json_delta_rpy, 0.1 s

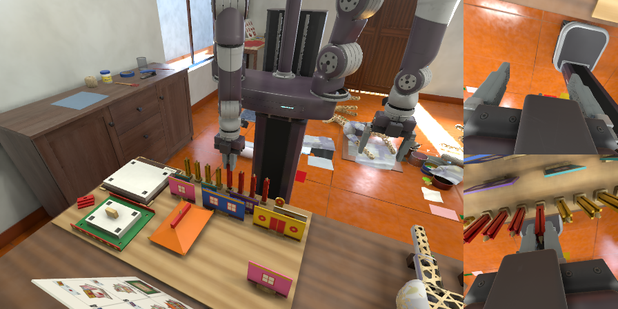R 291 -77 871, 1 1 -100, -1 -100 -1, 15. L 165 376 983, 1 1 -100, 0 -100 -1, 94. Base. Camera 889 198 1384, -75 -33 -58, -41 91 1

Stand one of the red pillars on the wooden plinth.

{"right": {"position": {"x": -0.1, "y": -0.9, "z": 26.4}, "grip": 0.00}, "left": {"position": {"x": -0.3, "y": 0.0, "z": 0.1}}}
